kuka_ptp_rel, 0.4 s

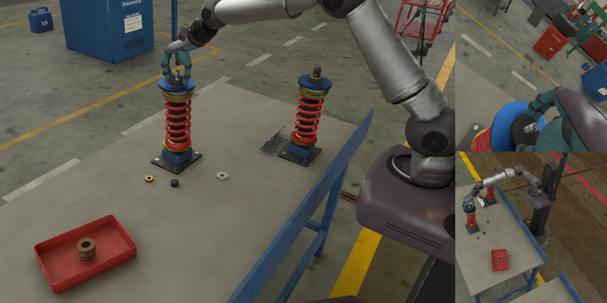R joints -8 46 -16 64 20 34 -11, 756 8 1034, 1 0 -100, 100 -1 1, 43, tips 15 16 124, 24 74 126, 6 74 125, -10 42 56, -22 42 51. Torso joints 694. Base. Camera 65 869 1502, 42 -72 -55, -84 -54 7

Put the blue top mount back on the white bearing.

GRIP(44.5)
SET_thumb({thumb_x -2.8, thumb_y -33.8, thumb_z 8.1})
SET_index({index_x 2.1, index_y 18.9, index_z 3.6})
SET_middle({middle_x 0.0, middle_y 17.1, middle_z 5.1})
